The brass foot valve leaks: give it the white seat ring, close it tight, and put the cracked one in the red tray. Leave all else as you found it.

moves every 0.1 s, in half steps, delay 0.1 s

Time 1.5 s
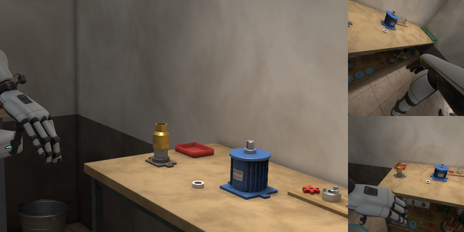C511 R400611667500600501589500455136t521485675i530648677m506649678r482650673l460647646e318488745

hold
Ri499500500m500497500
R500498500i497500500m500473498r500485502l500497502
Ri494500500m501438479r501441491l502469509
Ri493500499m502425446r502417458l509424494
R498500501m503448440r503433425l510416453
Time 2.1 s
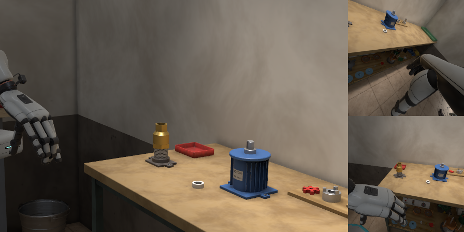C511 R400611667500600501589500455125t521485675i526649677m506613672r482622674l461636651e318488745

Rm502480460r502472437l506450436
Rl501488454
Rm500499492l500502481
Rm500500494r500500498
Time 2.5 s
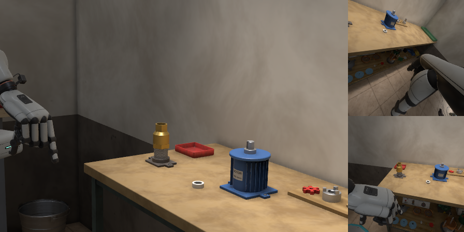C511 R400611667500600501589500454097t521484675i522643678m509562613r485556598l470553597e318488746

Rl501501496 B504501500
B516503500
B531506500
B544508500
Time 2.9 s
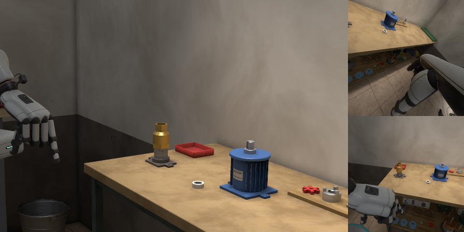C511 R400611667500600501589500455097t521484675i522643678m509562606r485557594l469555585e320488745

B552509499
B557510499
B556511500
B550510500
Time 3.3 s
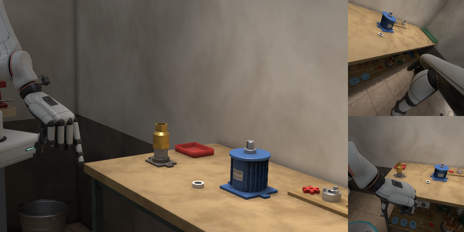C511 R419611661500600501589500454097t521484675i522643678m509562606r486557594l470555585e341488739

B538507500
B526504500
B511502500
hold
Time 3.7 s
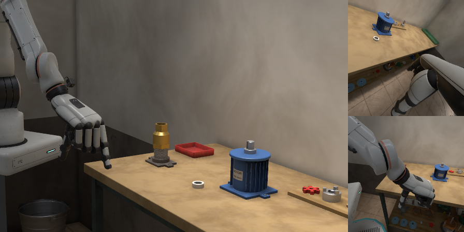C511 R440611655499600501589501455097t521484675i522643678m509562606r486557594l470555585e358488734

hold
hold
hold
hold
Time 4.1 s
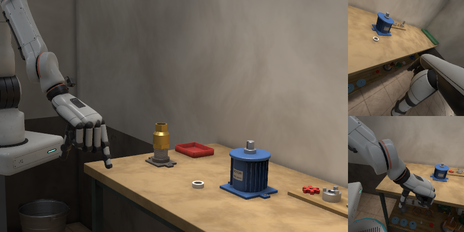C511 R440611655500600501589500454097t521484675i522643678m509562606r486557594l470555585e359488733

hold
R506478513499508498500t500503501i500499500
R512458524497516500500t500508501i500493500
R512462531498518501500t500511501i500492499
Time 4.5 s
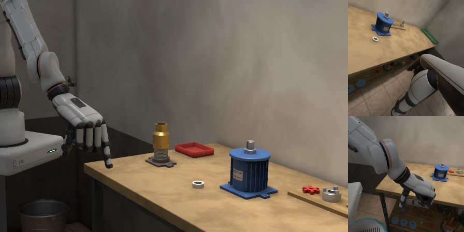C511 R441610656500600501588500452096t521485675i522641678m509562606r486557594l470555585e358488735

R515480531500518500500t500512500i500492499
R515490531500518500500t500512500i500491499
R515488528500518500500t500512500i500488500
R515486528500520500500t500513500i500487500
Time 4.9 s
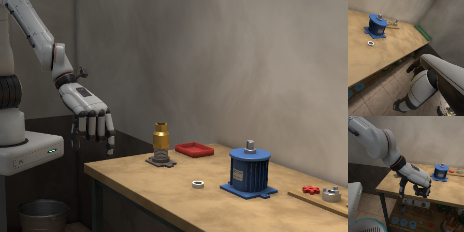C511 R444604662500600500580500441074t522501677i522630678m509562606r486557594l470555585e352488742

R516490530502520499500t500512500i500487500
R515494528502520499500t500511500i500488500
R515496528500522500500t500510500i500488500
R515496528500522500500t500510500i500495500
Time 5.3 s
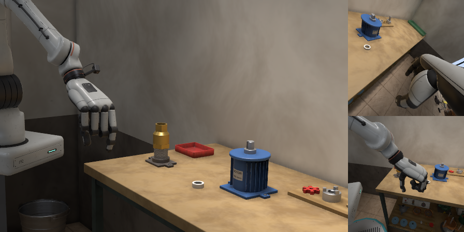C511 R447602668500600500571500429050t522516677i522612678m509562606r486557594l470555585e349488744

R515494528500522500500t500509500i500496500
R514494527500522500500t500506499i500492499m500500498r500501498l500500499
R517496534501526502500t499500500i500498500m500500499r500501500l501500500
R525496549503536500500t500503500i500498500
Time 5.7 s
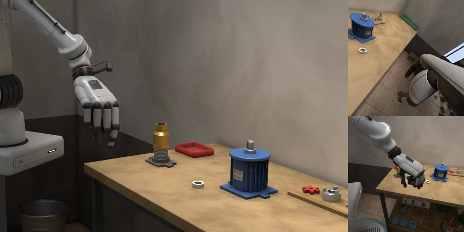C511 R450601674500600499558499418034t522528676i522604678m509562605r486557594l470555585e347488743

R534494562502546499500t500499501i499502501m500500501
R541492572500556500500t500501500i499502500
R542494580501562502500i500501500
R546494585503564500500t500501500
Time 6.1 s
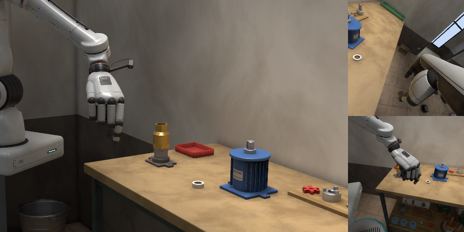C511 R457600687501600499527499404034t521528677i521604678m509561605r486557594l470555585e354487739

R546496585504564502500
R544496586504566502500
R545496588506566501500
R544496589506566501500
